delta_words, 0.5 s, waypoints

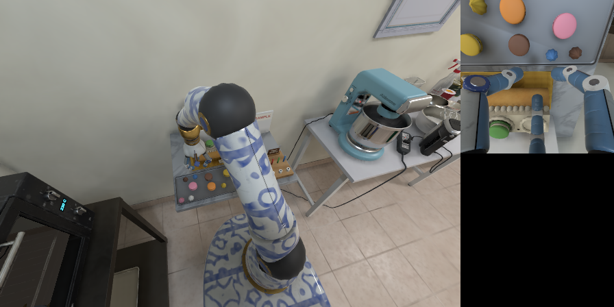R -144 634 456, 0 100 0, -96 0 27, 45, tips 0 -30 147, 26 15 146, -27 15 147. Base. Head -14 51. Camera 723, 0 78 63, 100 0 0

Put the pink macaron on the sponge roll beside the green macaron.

R left 28 down 37 near 74 tipaway 0 open 1t500500500i500500500m500500500 E501500
